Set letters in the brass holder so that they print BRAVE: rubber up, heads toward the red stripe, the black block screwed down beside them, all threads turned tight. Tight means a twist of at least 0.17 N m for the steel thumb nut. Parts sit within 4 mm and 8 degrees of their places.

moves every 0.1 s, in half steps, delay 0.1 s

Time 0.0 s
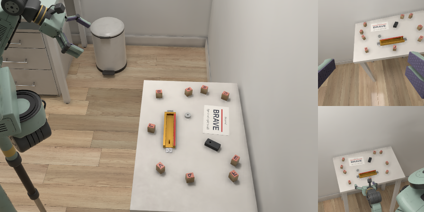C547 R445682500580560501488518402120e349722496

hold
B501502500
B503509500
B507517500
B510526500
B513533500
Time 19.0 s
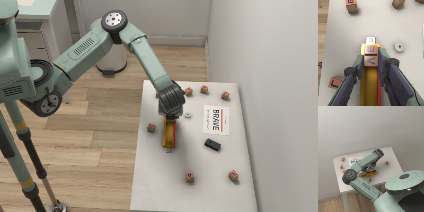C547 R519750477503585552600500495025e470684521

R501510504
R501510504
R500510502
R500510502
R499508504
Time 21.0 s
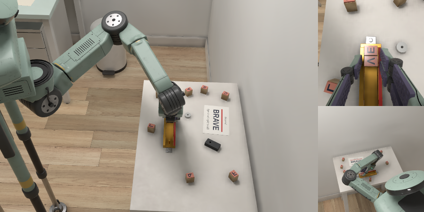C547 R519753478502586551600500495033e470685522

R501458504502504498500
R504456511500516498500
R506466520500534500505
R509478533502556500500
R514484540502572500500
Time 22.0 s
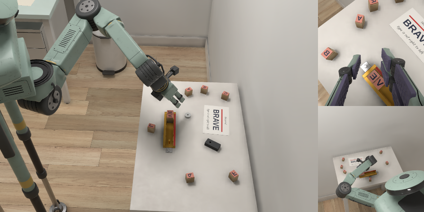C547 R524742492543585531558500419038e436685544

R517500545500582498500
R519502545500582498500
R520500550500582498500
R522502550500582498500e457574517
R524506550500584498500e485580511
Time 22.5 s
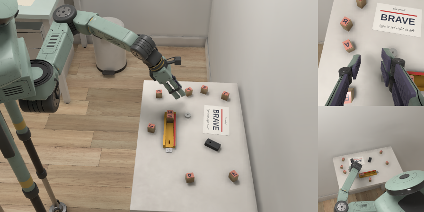C547 R528742504554584495490500401038e416701552

R524508548498584500500
R524510546500582500500
R524512546500578498500
R526516547500574498500
R522518538500554498500
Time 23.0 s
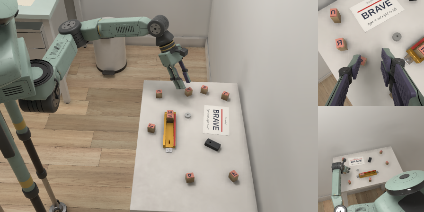C547 R534744517537583459426499433038e427715551

R517518526500534498500
R507512514502516498500
hold
R500500502502500500500
R500500500
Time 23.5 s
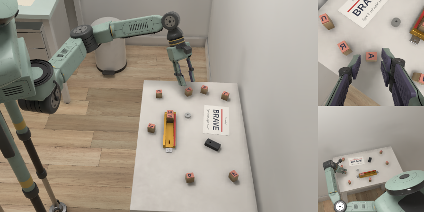C547 R537747522527583452413500451038e432717550

R500502500
R503514495
R505524489500498500500
R507532485
R507528487
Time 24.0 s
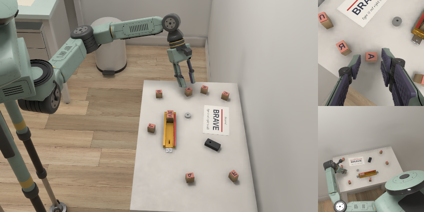C547 R538751520528583452413500450038e433719549

R504520491
R503512495
R500506498
hold
hold
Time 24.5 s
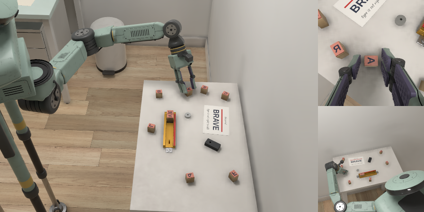C547 R539755519528583452413500450038e433721549

R500500500500500500484
hold
hold
hold
hold
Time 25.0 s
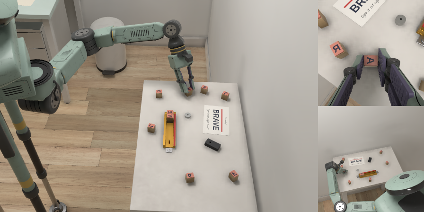C547 R539755519528583452413500450025e433721549

hold
R500500500500500500496
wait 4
R500476500
R500452500500498500500
R495444493500488500500
R490452481500476500500
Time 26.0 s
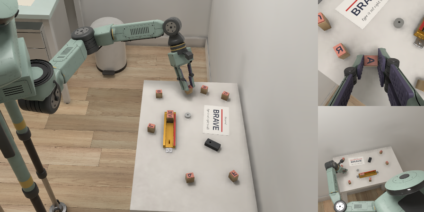C547 R539749519528583453414500448025e432717550

R483464467500456500500
R477472458500436500500
R472480451500422500500
R473486447498418500500e452440504
R475490447498420500500e476434497
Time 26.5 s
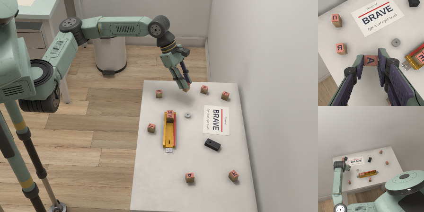C547 R533741509548584474450501413025e419705552

R475492447498420500500
R477494448498418500500
R477496448498418502500
R479498448500418502500e585424460
R481498449500418500500e610462457
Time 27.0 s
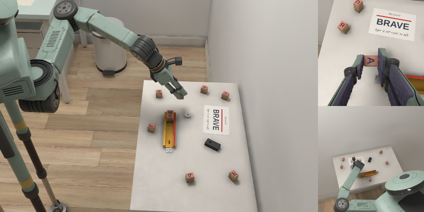C547 R527739495554584512521500402025e428684546

R483500449500418500500e622478450
R481502447500416500500e626472432
R483502449500418502500
R483504449500416502500
R482510451500418502500
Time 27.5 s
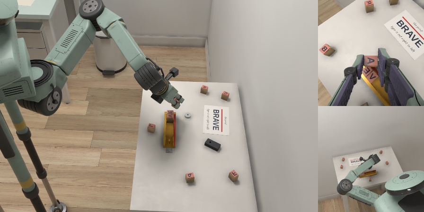C547 R522739482533583545581500441025e458678529

R484514451500422500500e582486420
R486522460500438500500e559494437
R488530471500454500500
R493540484498476500500
R499542494498492500500
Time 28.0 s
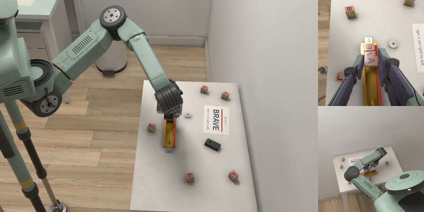C547 R519745472504583555600500493025e473678515

R498530500
R500510500
hold
hold
hold
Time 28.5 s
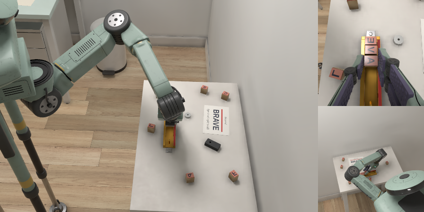C547 R519750471503584555600500494025e474680515

R500504502
R500508502
R500512502
R500512502
R500512502
R502510502
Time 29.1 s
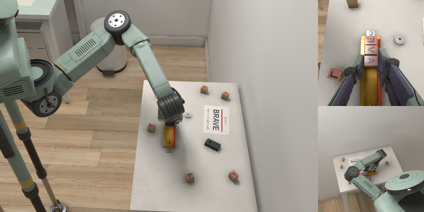C547 R519752472503584555600500494025e474681515

R501508504
R501504504
hold
hold
R500500502500500500510
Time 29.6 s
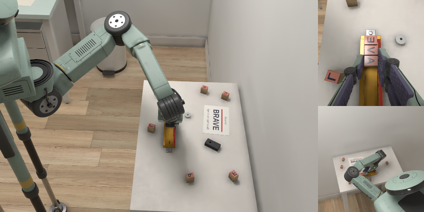C547 R519753472503584555600500494025e474682516

R500500502500500500508
R500500500
hold
hold
hold
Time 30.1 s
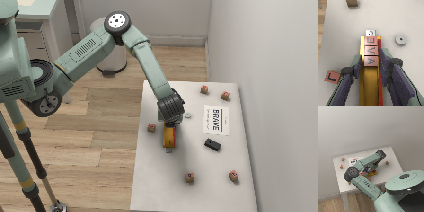C547 R519753473503584555600500494033e474682516

R500480500
R502460502
R513448515500504500500
R527452535502508500505
R548462560502516500500
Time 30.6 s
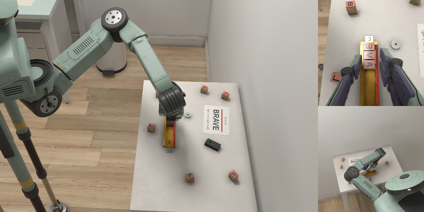C547 R521744476505583555600500492035e470677517

R562476578502522500500
R570486588502526498500
R572494590500528498500
R572502590500528498500
R573508592502526498500
